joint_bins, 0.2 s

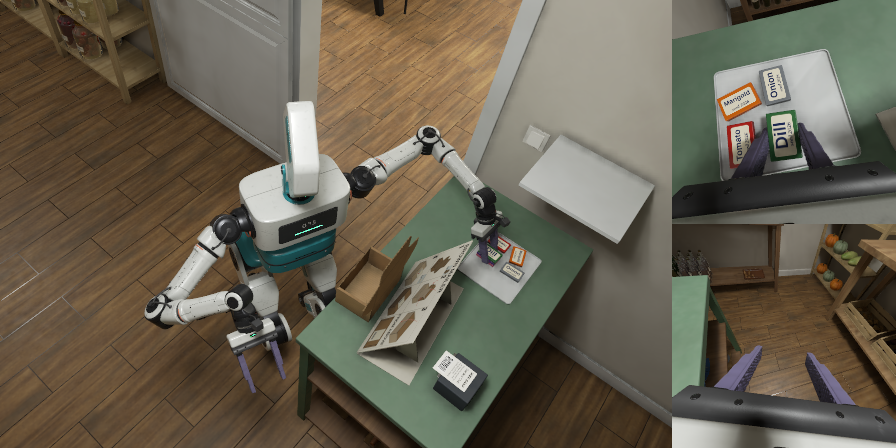R joints 47 58 -23 129 -127 96 45, 515 -300 136, 71 0 -71, 0 -100 0, 80. L joints 70 106 -74 100 -92 63 16, 386 626 20, 38 13 -91, 33 -95 0, 49. Torso joints 205. Base. Camera 1073 -485 1666, -51 32 -80, 45 89 7

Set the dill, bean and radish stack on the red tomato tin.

128 128 128 128 128 128 128 160 128 128 129 128 128 129 128 76 128 128 128 128
